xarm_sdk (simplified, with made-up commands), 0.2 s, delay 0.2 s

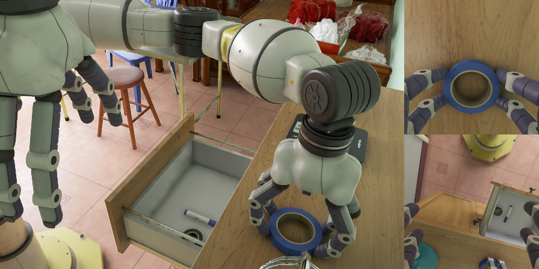R 571 0 1054, 0 0 -100, -37 93 0, 202, tips 30 -117 235, 29 116 235, -29 116 235, -29 -116 235. L 919 237 825, 0 0 -100, 100 7 0, 93, tips 29 59 234, 29 -59 235, -29 -60 234, -29 59 234. Camera 956 -234 1403, -40 68 -61, 86 51 1
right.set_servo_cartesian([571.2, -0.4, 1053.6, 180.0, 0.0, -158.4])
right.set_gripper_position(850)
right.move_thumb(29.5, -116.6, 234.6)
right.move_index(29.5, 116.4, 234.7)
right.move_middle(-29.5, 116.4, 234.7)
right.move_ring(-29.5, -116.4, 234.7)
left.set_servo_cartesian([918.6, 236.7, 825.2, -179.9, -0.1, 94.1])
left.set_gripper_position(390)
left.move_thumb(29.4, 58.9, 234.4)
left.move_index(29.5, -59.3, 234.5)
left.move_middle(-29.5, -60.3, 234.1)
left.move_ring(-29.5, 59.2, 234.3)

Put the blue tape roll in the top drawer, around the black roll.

right.set_servo_cartesian([571.2, -0.6, 1053.6, 180.0, 0.0, -158.4])
right.move_index(29.5, 116.3, 234.7)
right.move_middle(-29.5, 116.3, 234.7)
left.set_servo_cartesian([916.7, 236.2, 840.9, -179.9, -0.1, 94.1])
left.set_gripper_position(319)
left.move_thumb(29.4, 46.2, 232.5)
left.move_index(29.5, -37.0, 230.6)
left.move_middle(-29.5, -41.1, 231.3)
left.move_ring(-29.5, 38.7, 231.4)
